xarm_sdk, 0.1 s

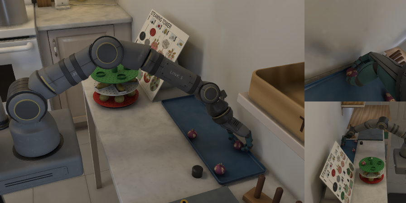R 665 -184 24, 22 13 -97, 50 -87 0, 27, tips 13 18 104, 18 58 105, 4 58 105. Base. Camera 145 -779 639, 29 80 -53, 94 -34 1
arm.set_servo_cartesian([665.0, -183.7, 24.2, -179.9, -14.9, 30.1])
arm.set_gripper_position(285)
arm.move_thumb(13.2, 18.3, 104.3)
arm.move_index(18.1, 58.3, 105.1)
arm.move_middle(3.6, 57.6, 105.1)
base.move(0.0, 0.0, 0.0)

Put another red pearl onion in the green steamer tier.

arm.set_servo_cartesian([664.5, -184.2, 26.8, -179.9, -14.9, 30.1])
arm.set_gripper_position(232)
arm.move_thumb(12.2, 19.3, 104.3)
arm.move_index(18.1, 54.3, 105.0)
arm.move_middle(3.6, 52.6, 105.1)
base.move(0.0, -0.1, 0.0)
